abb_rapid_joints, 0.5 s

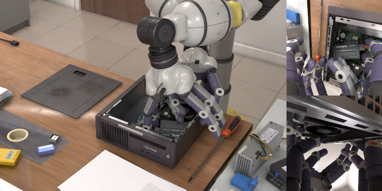R joints 87 -12 -110 64 31 -41 -9, 903 368 106, 73 46 -50, -56 83 -5, 50, tips 30 -38 234, 29 38 234, -29 38 235, -29 -38 234. L joints 80 5 -59 25 -136 105 -61, 944 363 76, -13 28 -95, 24 -92 -31, 202, tips 30 115 235, 29 -115 234, -29 -115 235, -29 116 234. Torso joints 590. Camera 1924 924 930, -67 -50 -55, -61 79 2
T_ROB_R: MoveAbsJ [87.2,-12.4,-110.3,63.6,30.6,-40.5,-9.2], vmax, fine, tool0;
T_ROB_R: g_MoveTo 49.7;
T_ROB_R: Set_thumb [29.6,-37.5,234.1];
T_ROB_R: Set_index [29.5,37.8,234.4];
T_ROB_R: Set_middle [-29.5,37.7,234.6];
T_ROB_R: Set_ring [-29.5,-37.5,234.1];
T_ROB_L: MoveAbsJ [80.1,5.2,-58.8,25.1,-135.7,104.7,-61.1], vmax, fine, tool0;
T_ROB_L: g_MoveTo 201.7;
T_ROB_L: Set_thumb [29.6,115.3,234.5];
T_ROB_L: Set_index [29.5,-115.1,234.5];
T_ROB_L: Set_middle [-29.5,-115.0,234.8];
T_ROB_L: Set_ring [-29.5,115.8,233.8];
Set_torso [590.1];

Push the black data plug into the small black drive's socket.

T_ROB_R: MoveAbsJ [87.0,-12.1,-110.3,63.6,30.4,-40.2,-9.1], vmax, fine, tool0;
T_ROB_R: g_MoveTo 50.4;
T_ROB_R: Set_thumb [30.3,-40.0,234.7];
T_ROB_R: Set_index [29.5,35.4,233.8];
T_ROB_R: Set_middle [-29.5,37.9,234.7];
T_ROB_R: Set_ring [-29.5,-37.4,234.2];
T_ROB_L: MoveAbsJ [80.3,3.9,-60.4,23.3,-137.0,104.9,-61.7], vmax, fine, tool0;
T_ROB_L: g_MoveTo 191.3;
T_ROB_L: Set_thumb [28.6,111.4,236.5];
T_ROB_L: Set_middle [-29.5,-115.3,234.2];
T_ROB_L: Set_ring [-29.5,113.4,235.7];
